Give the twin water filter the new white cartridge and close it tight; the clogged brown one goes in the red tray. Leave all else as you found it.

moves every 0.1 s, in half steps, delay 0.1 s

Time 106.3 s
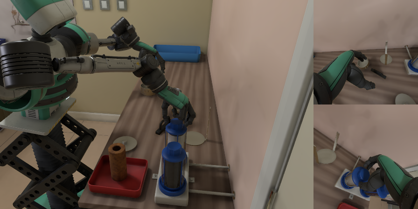C529 R516612426500600499600500495052t515513625i524580625m506580625r490540564l479539559e433545371 L495596497512594468406500465084t515503624i523404626m507404626r490460566l479461559e453586581

R501500498500414500500
R502500497500418500500e499566472
R502502497502416501500e512586477
R501504496502412501500e525592494
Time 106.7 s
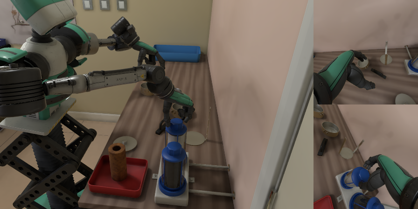C529 R517612426500600499582500557052t515513625i524580625m506580625r490540566l478539560e430555363 L495596497512594468406500465084t515503624i523404626m507404626r490460566l479461559e453586581

R501504496500406503500
R500502497499400502500
R498504503500394500500
R500502503500394500500
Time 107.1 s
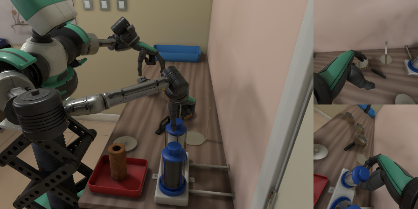C529 R517612425500600499524501597052t515513625i524580625m506580625r490540566l478539560e437569365 L495596497512594468406500465084t515503624i523404626m507404626r490460566l479461559e453586581

R502502501499394502500
R499502502499404502500e563490593
R498500503499442502500
hold
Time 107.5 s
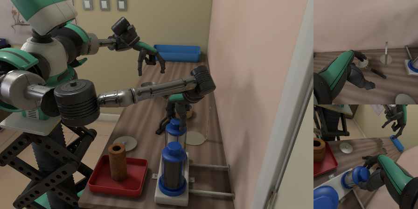C529 R517613426500600501454499589052t515513625i524580625m506580625r490540566l478539560e452572382 L495596497512594468406500465084t515503624i523404626m507404626r490460566l479461559e453586581

hold
hold
hold
hold
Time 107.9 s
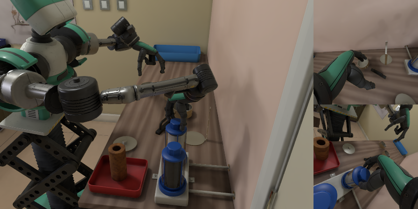C529 R516613426500600500451500587052t515513625i524580625m506580625r490540566l478539560e453571385 L495596497512594468406500465084t515503624i523404626m507404626r490460566l479461559e453586581

R502500501
hold
hold
Rt500501500i500499500
R500500500500504500500t500505500i500495500m500495500
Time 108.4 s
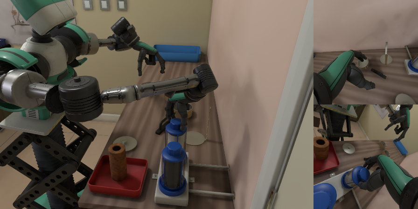C529 R517613426500600500451500587052t515513625i524580625m506580625r490540566l478539560e453571386 L495596497512594468406500465084t515503624i523404626m507404626r490460566l479461559e453586581

R500500500500508500500
R498500499500508500500t500505500i500495500m500495500
R500498497500508500500t500505500i500494500m500495500
R500498497501510498500t500505500i500494500m500495500
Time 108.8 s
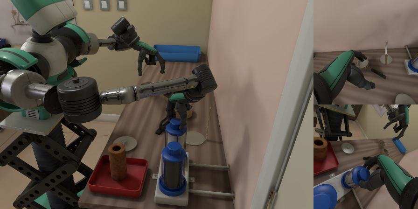C529 R517613426500600500455500589042t515518625i524575626m506575625r490540566l478539560e453571384 L495596497512594468406500465084t515503624i523404626m507404626r490460566l479461559e453586581

R498498499501516498500t500505500i500499500m500495500
R501500498500548500500t501504499i499497499m500498499
R501500498500584500500t502513497i499493498m500495498r500500498l500500498e444492425
R500500497501602498500t502521494i498488497m500491496r500500497l501500497
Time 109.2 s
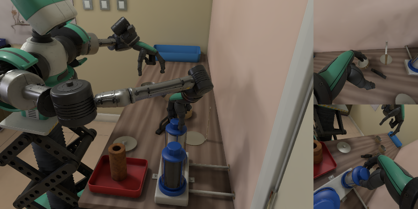C529 R517613426500600499473500596037t514521625i524573626m506573626r490540566l478539560e449571378 L495596497512594468406500465084t515503624i523404626m507404626r490460566l479461559e453586581

R500498497501604498500t502523494i498487497m500489497
R500496500501602498500t502521494r500500497l501501497e435472446
R502496501501600498500r500500497
R500496500501596498500l500500498
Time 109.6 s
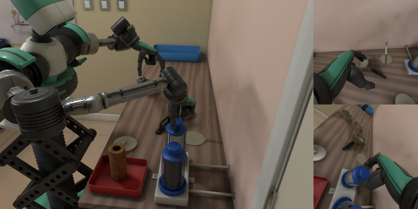C529 R517613426499600499538501593035t515523624i524572625m506572625r490540563l479539557e435567364 L495596497512594468406500465084t515503624i523404626m507404626r490460566l479461559e453585581

R500496500501592498500t502522494r500500497l500500498
R502496501501590498500e494462505
R500496503501590498500r500501497l500501498
R500496503500594500500
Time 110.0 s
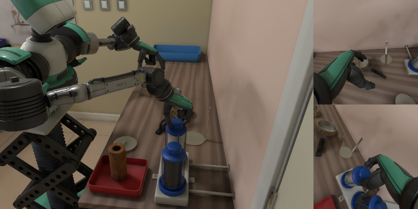C529 R517614426500600500593501538035t515522624i524572625m506572625r491540559l479540554e430560361 L495596497512594468406500465084t515503624i523404626m507404626r490460566l479461559e453585581

R502496501500600500500e541466546
R502494501500604500500r499501499l500501498
R503494502498604499500e559472572
R503496502498604499500
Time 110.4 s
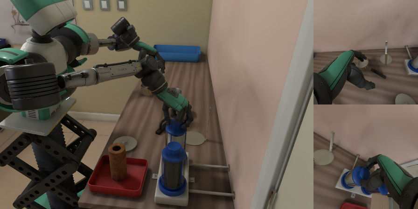C529 R516614426500600501597500476035t514522624i524571625m506572625r491541557l479541552e437553369 L495596497512594468406500465084t515503624i523404626m507404626r490460566l479461559e453586581

R502496501500606500500t505523494r500501499e557488583
R503496500499606502500
R503496500499606502500
R502496501500606500500e540504586
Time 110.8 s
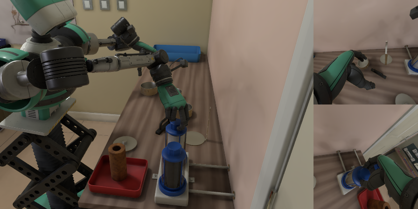C529 R517614426500600500544500410035t513521624i524571625m506571625r490542556l478542551e449551386 L495596497512594468406500465084t515503624i523404626m507404626r490460566l479461559e453586581

R500496500500606500500e530490590
R500496500500606500500
R500496500500606500500t507523494e529526572
R500496500500590503500e518516569
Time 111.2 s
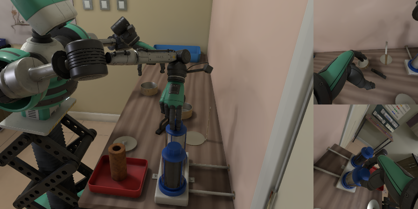C529 R517614426501600500468500405035t512522624i524571625m506572625r490543556l478542551e456553403 L495596497512594468406500465084t515503624i523404626m507404626r490460566l479461559e453586581

R500494500502550501500
hold
hold
hold
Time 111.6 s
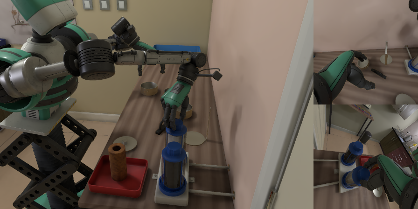C529 R517614426501600500432500426035t514522624i524571625m506572625r490543556l478542551e458555411 L495596497512594468406500465084t515503624i523404626m507404626r490460566l479461559e453586581

R500500500500500500500
hold
hold
hold
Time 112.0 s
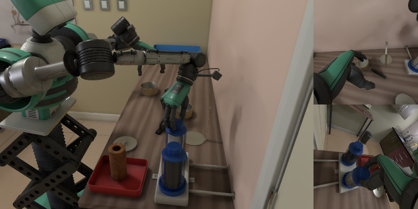C529 R517614426501600499432500426035t514522624i524571625m506572625r490543556l478542551e458555411 L495596497512594468406500465084t515503624i523404626m507404626r490460566l479461559e453586581

R501496498502496501500t505516496i499492498m499493497
R501492498503492502500t501505499i500498499m500498499
R501492498502492501500t500499500i500501500m500501500
R500492500502486501500t500499500i500501500m501501500
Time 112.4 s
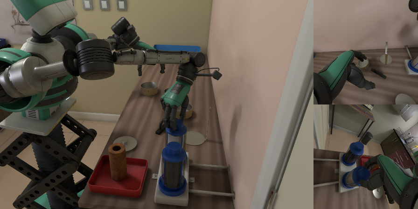C529 R517614426501600500435500424036t514521624i524572625m505572625r490543556l478542551e458555411 L495596497512594468406500465084t515503624i523404626m507404626r490460566l479461559e453586581

R500492500500450503500t500498500i500502500m501502500
R500494503500414503500t500498500i500502500m501502500
R499496502502398501500t500494500i500506500m500506500r500499502l500499501e469448449
R497498500502396501500r500499504l500499504
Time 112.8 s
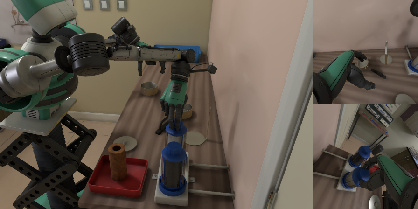C529 R517613426500600500475500403042t514518624i524575625m506575625r490542556l478542551e456550406 L495596497512594468406500465084t515503624i523404626m507404626r490460566l479461559e453586581

R497500500499396502500t501496500i500504500l500499503
R499500502499396502500r500499506l501499505e456474429
R499500502500396500500t501500500l500500503
R497500500500396500500r500499505l500500503e447496417
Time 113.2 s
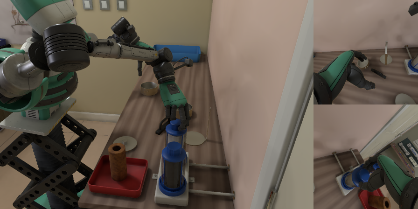C529 R517613426500600500551500414051t515514624i524579625m506580625r490541562l478540556e447541392 L495596497512594468406500465084t515503624i523404626m507404626r490460566l479461559e453586581

R497500500500396500500r500500502
R497500500502396501500r500500502l500500502e448520420
R498500499502396501500
R498500499500398500500
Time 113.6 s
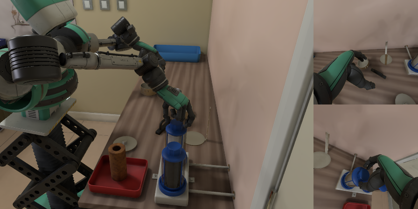C529 R517612426500600500597500475051t515514624i524579625m506580625r490540566l478540558e436543375 L495596497512594468406500465084t515503624i523404626m507404626r490460566l479461559e453586581

R500502497500406500500l501499501
R501500496502414501500
R502502497502418501500e495556474
R501502498502416501500e512574481
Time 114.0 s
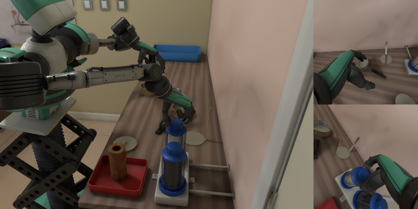C529 R517612426500600499590500544051t515514624i524579625m506580625r490540566l479539559e429552364 L495596497512594468406500465084t515503624i523404626m507404626r490460566l479461559e453586581

R501502498500412503500e527582498
R501504496499406502500
R500504497500400500500
R499504502502396501500
